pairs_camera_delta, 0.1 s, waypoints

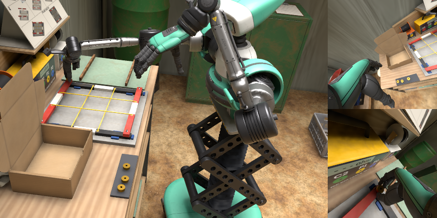R -430 -146 1568, -9 82 56, -34 -55 76, 19, tips 14 29 125, 23 64 126, 6 63 125, -10 42 58, -22 41 53. L -12 -105 945, -9 83 55, 98 -2 20, 96, tips 15 12 123, 21 -106 124, 4 -106 125, -13 -107 122, -28 -104 102. Base. Camera 1701, 9 -83 -55

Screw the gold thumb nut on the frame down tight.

R: position x=+0 y=+1 z=+0 rotation rx=+0.0 ry=-4.1 rz=-3.1 grip=+5 thumb thumb_x=+0 thumb_y=-3 thumb_z=+0 index index_x=+0 index_y=+3 index_z=+0 middle middle_x=+0 middle_y=+3 middle_z=+0 ring ring_x=+0 ring_y=+0 ring_z=-1 little little_x=+1 little_y=+0 little_z=+0 | L: position x=+0 y=+0 z=+0 rotation rx=-0.2 ry=+0.1 rz=-0.2 | base forward=+0 left=+0 turn_left=+0.0
